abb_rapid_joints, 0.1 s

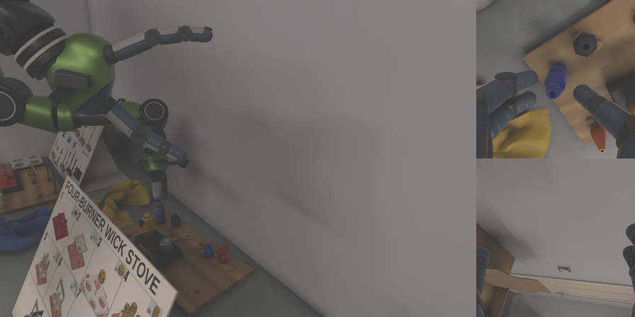R joints 5 13 127 0 -104 0, 651 -271 471, 97 -8 -24, 24 -2 97, 126, tips 0 -75 146, 12 74 147, -12 74 147. L joints 3 20 66 34 -91 83, 584 205 82, 0 11 -99, -6 -99 -11, 34, tips 0 26 146, 12 -25 146, -12 -26 146. Torso joints 826. Base. Camera 632 -699 562, 17 91 -37, 98 -19 0
T_ROB_R: MoveAbsJ [5.1,13.4,127.4,-0.1,-104.4,-0.3], vmax, fine, tool0;
T_ROB_R: g_MoveTo 126.1;
T_ROB_R: Set_thumb [0.0,-74.9,145.6];
T_ROB_R: Set_index [11.5,73.7,146.7];
T_ROB_R: Set_middle [-11.5,73.7,146.7];
T_ROB_L: MoveAbsJ [3.4,20.4,66.4,33.6,-91.1,82.6], vmax, fine, tool0;
T_ROB_L: g_MoveTo 34.4;
T_ROB_L: Set_thumb [0.0,26.1,145.7];
T_ROB_L: Set_index [11.5,-25.1,146.2];
T_ROB_L: Set_middle [-11.5,-25.7,146.3];
Set_torso [826.4];
Set_base [0.0,0.0,0.0];

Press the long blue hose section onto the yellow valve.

T_ROB_R: Set_thumb [0.0,-74.8,145.6];
T_ROB_R: Set_index [11.5,73.6,146.8];
T_ROB_R: Set_middle [-11.5,73.6,146.8];
T_ROB_L: MoveAbsJ [3.5,21.7,58.8,33.6,-85.7,78.9], vmax, fine, tool0;
T_ROB_L: g_MoveTo 34.2;
T_ROB_L: Set_index [11.5,-25.4,146.3];
T_ROB_L: Set_middle [-11.5,-26.5,145.6];
Set_base [-0.1,0.0,0.0];
